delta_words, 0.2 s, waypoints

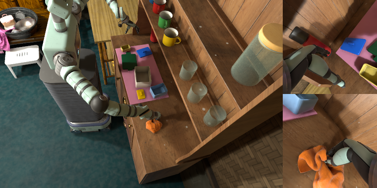R 181 1209 519, 0 100 0, 97 0 26, 0, tips 13 34 105, 19 42 106, 3 38 105. L 3 1089 1222, 1 100 0, -100 1 -9, 81, tips 13 10 103, 18 -89 104, 3 -90 105. Base. Camera 1234, 6 86 51, 100 -7 0

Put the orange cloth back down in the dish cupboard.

R left 2 up 3 near 1 tipaway 0t501507494i498501498m500507498 L right 0 B500500500
